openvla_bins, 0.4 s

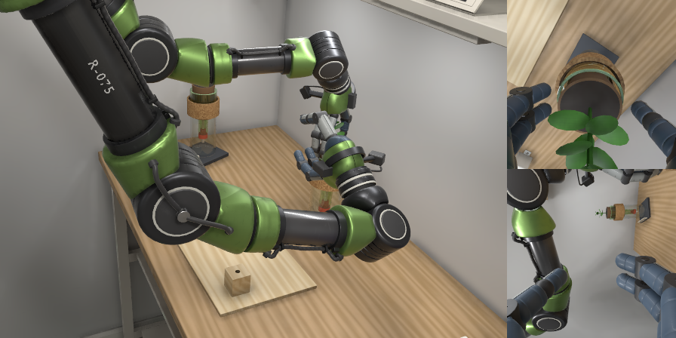R 95 -56 1007, -43 -41 81, 1 89 46, 50, tips 0 -34 145, 12 33 147, -12 33 147. L 176 -51 1254, -3 88 47, 57 -37 74, 83, tips 0 51 145, 12 -49 147, -12 -49 147. Camera 778, 5 -88 -48

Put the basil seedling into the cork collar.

128 128 128 128 128 128 100 128 128 128 128 128 128 128 128 128 121 112 124 126 129 126 193 128 128 128 128 128 128 128 128 128
